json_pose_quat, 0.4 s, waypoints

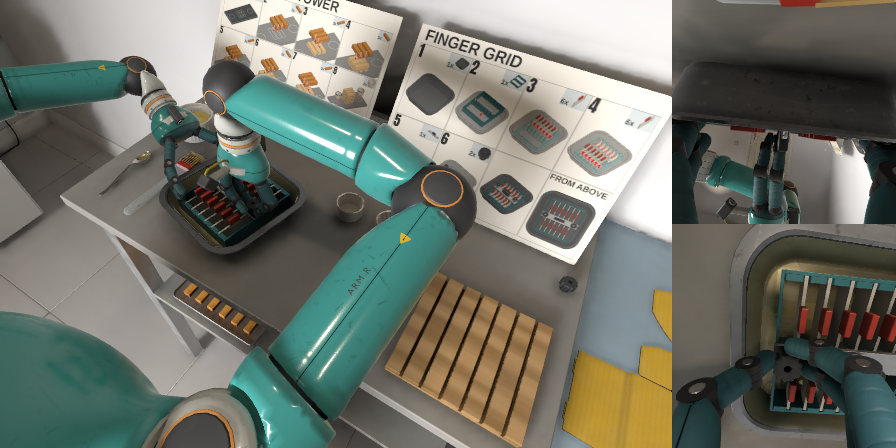R 475 -71 61, 1 2 -100, 30 95 2, 11, tips 0 -15 144, 12 8 144, -12 19 148. L 537 42 49, -41 -78 -48, 90 -43 -6, 126, tips 0 74 145, 12 -72 147, -12 -73 146. Camera 68 -328 594, 61 15 -78, 29 -96 4
{"right": {"position": [0.475, -0.071, 0.061], "rotation": [0.002, 0.151, 0.988, 0.011], "gripper": 0.011, "thumb": [0.000, -0.015, 0.144], "index": [0.012, 0.008, 0.144], "middle": [-0.012, 0.019, 0.148]}, "left": {"position": [0.537, 0.042, 0.049], "rotation": [0.247, 0.721, 0.472, -0.444], "gripper": 0.126, "thumb": [0.000, 0.074, 0.145], "index": [0.012, -0.072, 0.147], "middle": [-0.012, -0.073, 0.146]}}

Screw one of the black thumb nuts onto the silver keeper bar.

{"right": {"position": [0.476, -0.071, 0.059], "rotation": [-0.002, 0.375, 0.927, 0.003], "gripper": 0.000, "thumb": [0.000, -0.009, 0.142], "index": [0.012, 0.007, 0.143], "middle": [-0.012, 0.006, 0.143]}, "left": {"position": [0.536, 0.042, 0.044], "rotation": [0.247, 0.725, 0.467, -0.443], "thumb": [0.000, 0.073, 0.146], "index": [0.012, -0.073, 0.146]}}
